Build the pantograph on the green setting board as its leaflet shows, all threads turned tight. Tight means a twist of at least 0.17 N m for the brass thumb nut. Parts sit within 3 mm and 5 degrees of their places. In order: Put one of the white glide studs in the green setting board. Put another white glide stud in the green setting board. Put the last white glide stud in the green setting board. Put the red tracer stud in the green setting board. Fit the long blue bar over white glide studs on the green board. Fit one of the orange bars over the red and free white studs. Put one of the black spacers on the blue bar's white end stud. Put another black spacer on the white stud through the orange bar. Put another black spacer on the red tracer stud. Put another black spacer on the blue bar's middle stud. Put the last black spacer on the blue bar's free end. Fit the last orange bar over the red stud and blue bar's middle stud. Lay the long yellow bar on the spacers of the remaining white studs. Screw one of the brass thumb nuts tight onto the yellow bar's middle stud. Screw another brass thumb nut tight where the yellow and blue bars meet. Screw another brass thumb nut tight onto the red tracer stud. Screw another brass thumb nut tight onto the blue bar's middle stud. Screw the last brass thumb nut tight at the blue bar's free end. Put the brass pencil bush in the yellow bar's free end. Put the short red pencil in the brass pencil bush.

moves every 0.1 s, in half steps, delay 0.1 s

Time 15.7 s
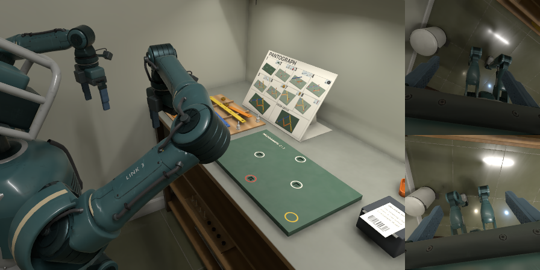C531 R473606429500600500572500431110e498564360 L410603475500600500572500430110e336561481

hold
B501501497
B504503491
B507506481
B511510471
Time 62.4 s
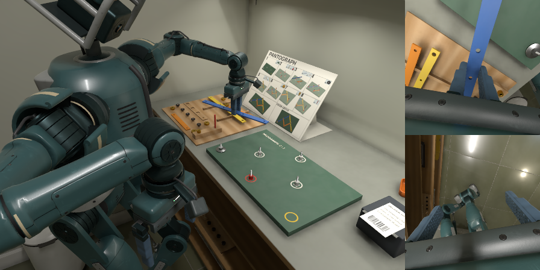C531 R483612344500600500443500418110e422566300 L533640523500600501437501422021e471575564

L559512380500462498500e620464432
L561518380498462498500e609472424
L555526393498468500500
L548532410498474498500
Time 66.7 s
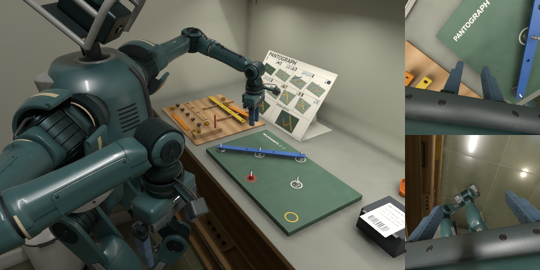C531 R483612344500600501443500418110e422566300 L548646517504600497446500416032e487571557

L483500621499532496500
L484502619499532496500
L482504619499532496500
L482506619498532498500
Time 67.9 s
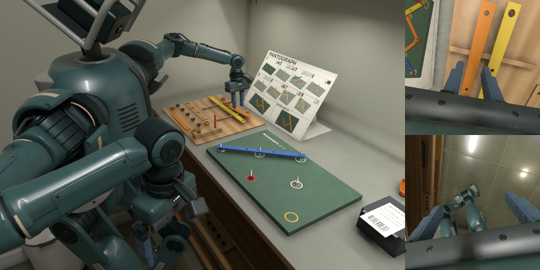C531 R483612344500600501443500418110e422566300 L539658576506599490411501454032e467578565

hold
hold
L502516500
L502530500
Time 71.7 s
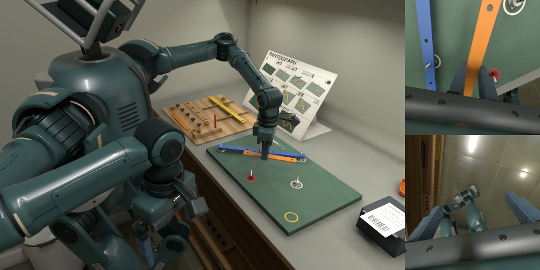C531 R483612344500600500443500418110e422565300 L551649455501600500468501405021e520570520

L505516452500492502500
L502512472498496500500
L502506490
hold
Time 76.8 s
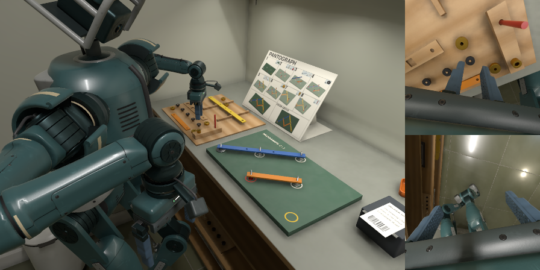C531 R483612344500600501443500418110e422566300 L492654544500600501476501403029e420587560

L500506502
hold
hold
L500516500
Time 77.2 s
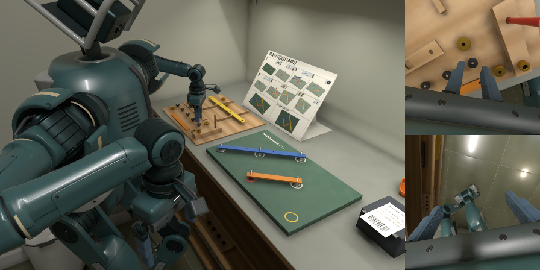C531 R483612344500600501443500418110e422566300 L491657545500600501476501403029e420587560

L500532500
L502528498
L502518498
L500510500
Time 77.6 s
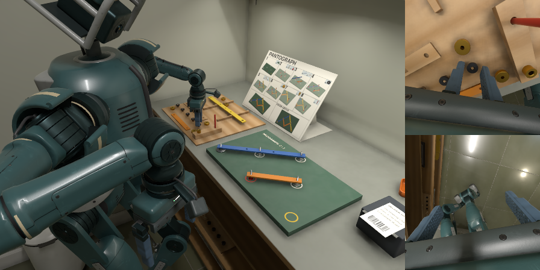C531 R483612344500600501443500418110e422566300 L492662545500600501476501403029e421587561

hold
hold
hold
L500500500500500500471
hold
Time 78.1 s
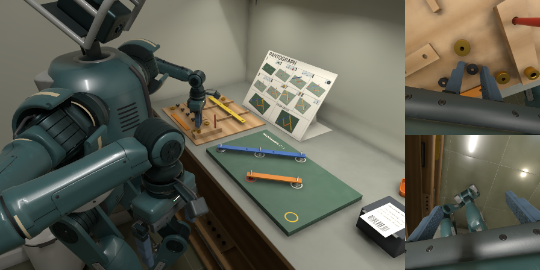C531 R483612344500600501443500418110e422566300 L492663545500600501476501403029e421587561

hold
hold
L500486500e494504497
L500464500e491504495
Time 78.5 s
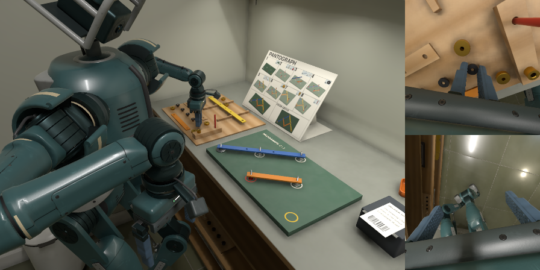C531 R483612344500600501443500418110e422566300 L491663545500600501476501403018e421587561

L507440493500502500500e496496499
L521422483e515498506
L543420468500504500500
L567432450500506500500
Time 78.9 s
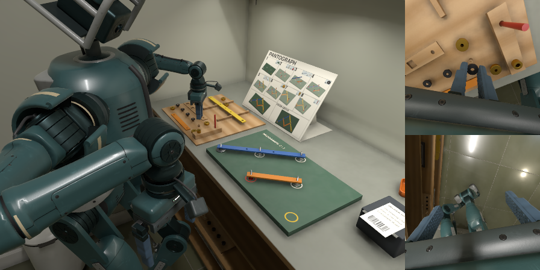C531 R483612344500600501443500418110e422566300 L494651543500600501475501403018e421587561

L583446436500506502500
L592458429500508502500
L596470428500508500500
L597478426500508498500
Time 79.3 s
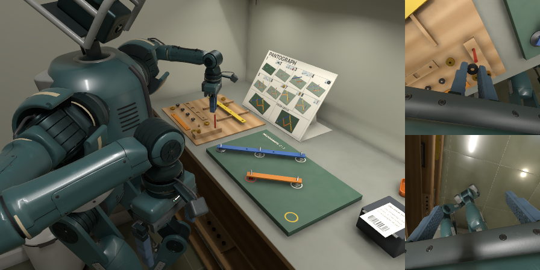C531 R483612344500600500443500418110e422566300 L511638530499600501471501404018e446582566

L597484426500508498500
L597490426500508500500
L601496425498508500500e623460450
L599500426498508498500e615460439
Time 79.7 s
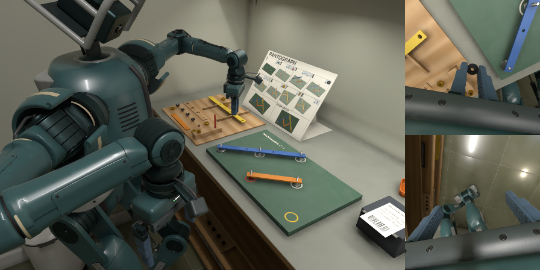C531 R483612344500600500443500418110e422566300 L532635513499600502465501406018e476574562

L598502428498506498500
L599506424498508498500
L599512424500508498500
L598516428500508498500
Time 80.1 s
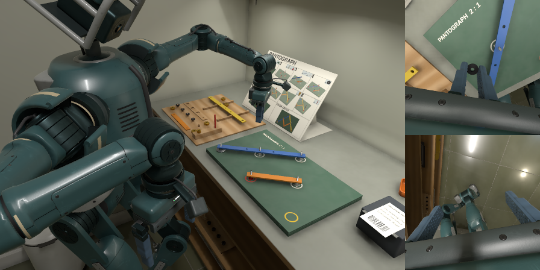C531 R483612344500600500443500418110e422566300 L557636495499600501459500409018e505567542

L598522428500508498500e576506401
L596530432498508498500e567516397
L588538439498508498500e554526399
L570546452500506498500
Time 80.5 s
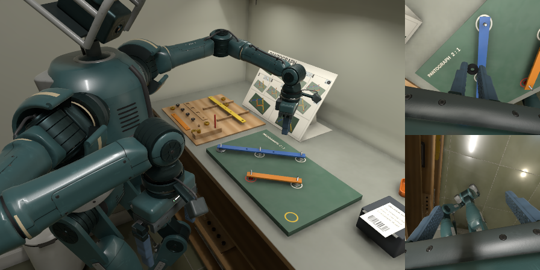C531 R483612344500600500443500418110e422566300 L575641480499600500454500411018e517569525

L550546467500504498500
L527542484
L512530498
hold
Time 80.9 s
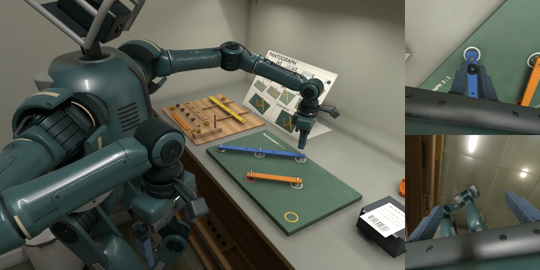C531 R483612344500600500443500418110e422566300 L586650472499600500452500412018e524576509

L502502502
hold
L500500500
L500502500
L500506500
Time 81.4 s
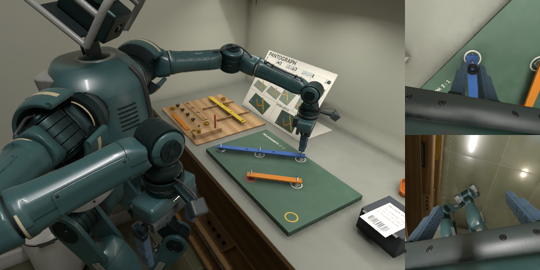C531 R483612344500600501443500418110e422566300 L587652472500600500452500412018e524577509

L500510502
L500510502
L500510500
L500510500
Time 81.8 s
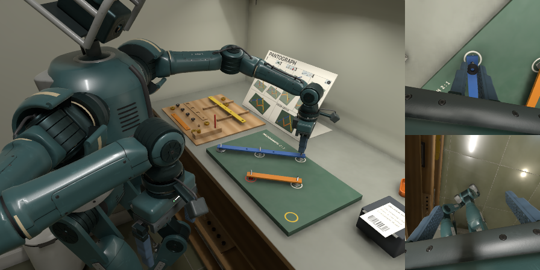C531 R483612344500600501443500418110e422566300 L587654473500600500452500412018e524578509

L500510500
L500510500
L500510500
L502510500
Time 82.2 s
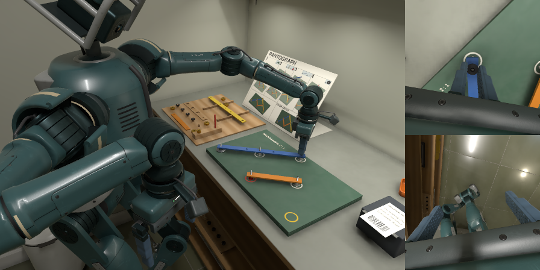C531 R483612344500600501443500418110e422566300 L587656472500600500452500413018e524579508

L502510500
L500510500
L498508500
hold
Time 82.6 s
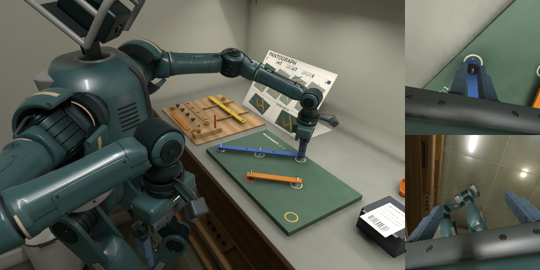C531 R483612344500600501443500418110e422566300 L587658472500600500452500412018e524580507

hold
hold
L500500500500500500511
hold
hold
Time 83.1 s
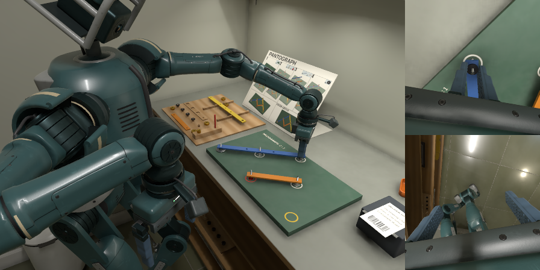C531 R483612344500600501443500418110e422566300 L587658472500600500452500413022e524580508

hold
hold
hold
L500474500
L495448503
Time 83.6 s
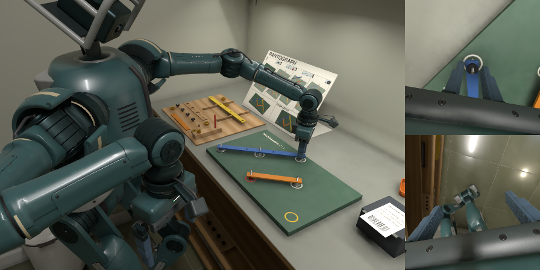C531 R483612344500600501443500418110e422566300 L587658472500600500452500413029e524580508

Re500500500 L474430522500498500500e486450550
L449428543500496500500
L423440565500494502500
L407458579500494502500
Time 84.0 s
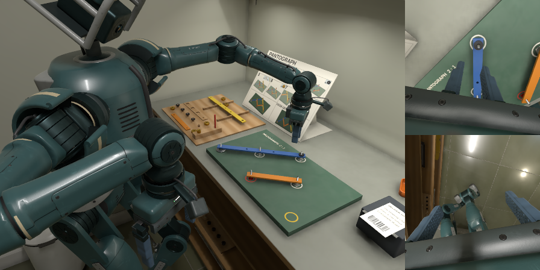C531 R483612344500600501443500418110e422566300 L579643479500600500453500412029e521571519

L398470585502492502500e421478615
L393478587502492502500e413486606
L393486587500492502500
L395490587500492502500
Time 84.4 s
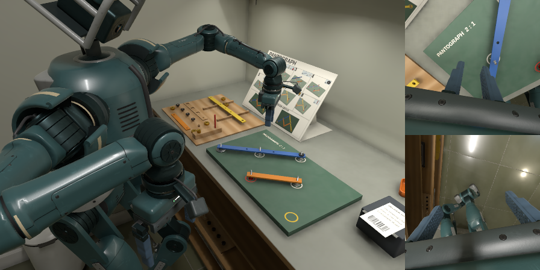C531 R483612344500600501443500418110e422566300 L557636497500600501458501409029e504566543

L393494589500492502500
L395498587500494502500
L395502589502494502500
L395504589502492502500
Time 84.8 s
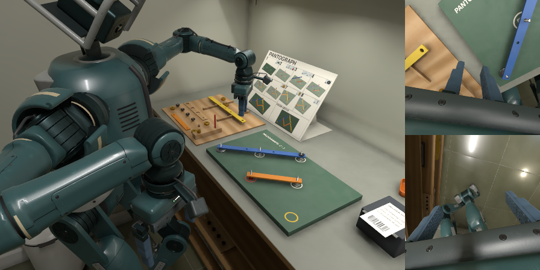C531 R483612344500600501443500418110e422566300 L534635516500600500463501407029e479572561

L395508587500492502500e355554524
L395514587500492500500
L397522587500492500500
L400528586502492502500e360536476
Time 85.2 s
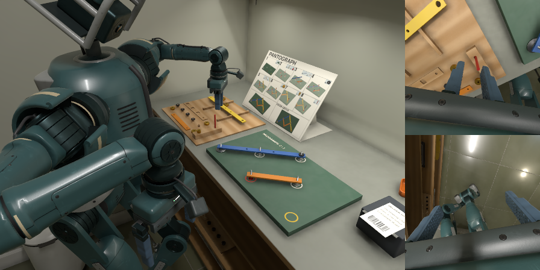C531 R483612344500600501443500418110e422566300 L509637538501600501470501405029e439586565

L400538584502492502500e370528464
L407548579502494500500e381516457
L423558565502494500500e413510460
L444562548
